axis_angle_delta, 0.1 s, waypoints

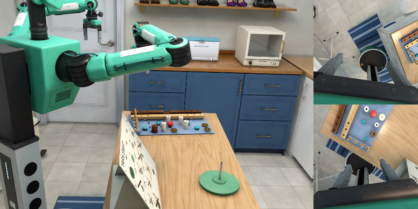R 461 -227 356, 0 -1 -100, -13 -99 1, 70. L 568 252 431, 0 0 -100, 0 -100 0, 110. Base. Camera -814 -1265 818, 75 55 -37, 60 -80 4

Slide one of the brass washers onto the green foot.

right position: 4.2 -5.6 -8.0; rotation: 0.00 0.00 -1.00 24.8; gripper: 5.3
left position: 0.0 0.0 0.0; rotation: 0.67 0.75 -0.01 0.1
base: 0.0 0.0 0.1
